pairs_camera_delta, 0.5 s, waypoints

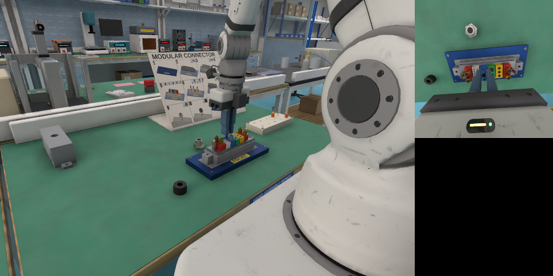R 57 -25 659, -4 90 43, 75 -26 61, 11. Base. Camera 346, 4 -91 -42

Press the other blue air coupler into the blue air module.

position x=-1 y=+17 z=+8 rotation rx=-0.4 ry=-0.1 rz=-0.1 grip=-11 | base forward=+0 left=+0 turn_left=+0.0
